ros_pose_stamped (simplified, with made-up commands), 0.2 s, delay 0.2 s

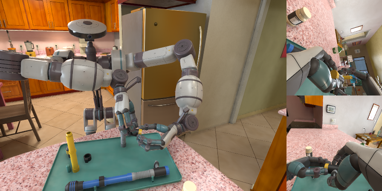R 623 230 190, 26 35 -90, 92 -37 12, 46, tips 23 24 153, 30 86 155, 5 93 154. L 647 265 172, -25 -96 14, -88 28 38, 27, tips 22 -32 153, 30 -79 154, 5 -81 154. Camera 1204 165 585, -91 17 -38, 17 98 2
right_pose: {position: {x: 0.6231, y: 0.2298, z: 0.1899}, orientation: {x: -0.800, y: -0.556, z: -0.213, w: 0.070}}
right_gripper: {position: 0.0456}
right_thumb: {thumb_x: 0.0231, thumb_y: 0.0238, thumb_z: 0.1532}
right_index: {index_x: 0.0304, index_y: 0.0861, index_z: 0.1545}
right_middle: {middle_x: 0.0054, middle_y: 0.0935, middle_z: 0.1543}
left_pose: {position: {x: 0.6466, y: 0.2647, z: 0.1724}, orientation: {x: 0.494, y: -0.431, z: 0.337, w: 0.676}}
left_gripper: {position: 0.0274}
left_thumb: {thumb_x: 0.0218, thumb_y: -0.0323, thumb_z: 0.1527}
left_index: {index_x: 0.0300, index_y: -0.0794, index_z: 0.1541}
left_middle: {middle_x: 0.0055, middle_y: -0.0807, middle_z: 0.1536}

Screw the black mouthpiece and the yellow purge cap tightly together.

right_pose: {position: {x: 0.6228, y: 0.2293, z: 0.1907}, orientation: {x: -0.800, y: -0.557, z: -0.214, w: 0.070}}
right_gripper: {position: 0.0306}
right_thumb: {thumb_x: 0.0247, thumb_y: 0.0598, thumb_z: 0.1433}
right_index: {index_x: 0.0295, index_y: 0.0627, index_z: 0.1476}
right_middle: {middle_x: 0.0061, middle_y: 0.0802, middle_z: 0.1505}
left_pose: {position: {x: 0.6468, y: 0.2652, z: 0.1721}, orientation: {x: 0.483, y: -0.442, z: 0.355, w: 0.667}}
left_gripper: {position: 0.0125}
left_thumb: {thumb_x: 0.0238, thumb_y: -0.0623, thumb_z: 0.1437}
left_index: {index_x: 0.0294, index_y: -0.0599, index_z: 0.1480}
left_middle: {middle_x: 0.0066, middle_y: -0.0701, middle_z: 0.1507}
